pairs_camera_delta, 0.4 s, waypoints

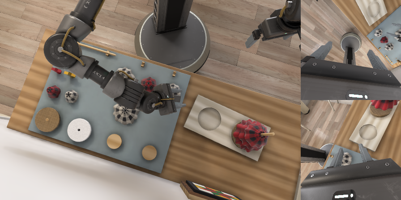R 119 -7 1042, 68 -5 73, 23 96 -16, 48. L 362 -187 813, 0 16 99, -97 23 -4, 110. Base. Camera 1182, 0 -16 -99

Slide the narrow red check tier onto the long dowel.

R: position x=-141 y=-63 z=+53 rotation rx=+0.6 ry=-2.8 rz=-21.0 | L: position x=+1 y=+0 z=+0 | base forward=+0 left=+0 turn_left=+0.0
